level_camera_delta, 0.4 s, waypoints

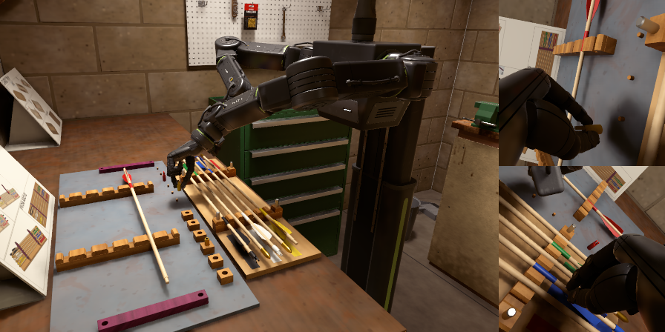R -102 359 1040, 0 100 0, -90 0 -43, 0, tips 13 37 104, 20 45 105, 5 42 106, -8 34 51, -18 34 46. L -180 383 851, -6 90 -43, 100 4 -6, 1, tips 13 -28 104, 14 -47 106, 5 -36 57, -8 -35 52, -17 -33 47. Base. Camera 445, 0 36 93, 100 -1 0

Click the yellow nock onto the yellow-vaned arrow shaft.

R527494448500500500501t500504499i500499500m500497499r500500500l500500500 L559466448533493517499t500496499i501504499m500500500r500500500l500500500 B500500500
